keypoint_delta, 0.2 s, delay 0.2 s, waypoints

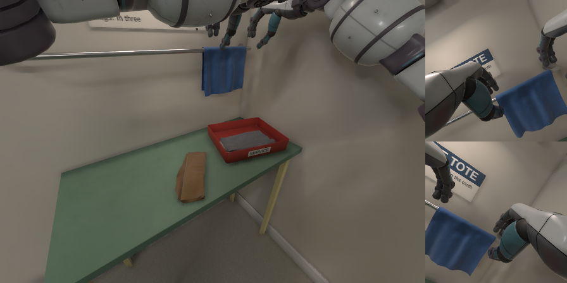R 182 -4 788, -36 81 47, -45 -59 67, 46, tips 22 25 153, 30 91 154, 6 91 154. L 22 -5 678, -23 80 56, 44 60 -67, 46, tips 21 -25 153, 30 -91 154, 6 -91 154. Base. Head -17 33. Camera 438, 0 54 84, 100 0 0

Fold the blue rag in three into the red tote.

R486486524496496505500500499t500500500i500500500m500500500 L486486524496496506500500498t500500500i500500500m500500500 B499500500 E499498
